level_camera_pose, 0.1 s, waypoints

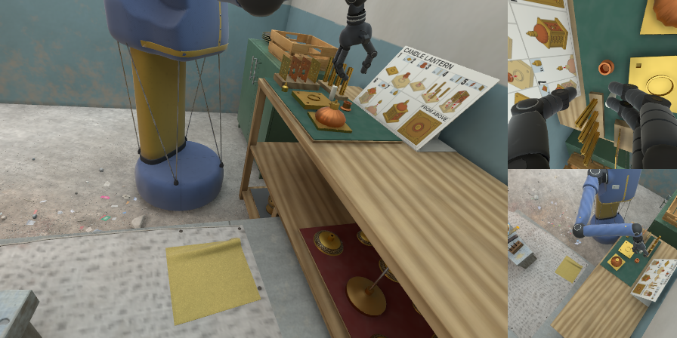R 431 226 1032, 38 91 14, -91 40 -9, 53, tips 0 -39 176, 15 37 178, -15 37 178. Camera 1191, 10 59 80, 99 -16 0
R608556508538591514409540491053t500500500i500500500m500500500

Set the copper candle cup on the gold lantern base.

R610560506535594508415535460054i500501500m500501500
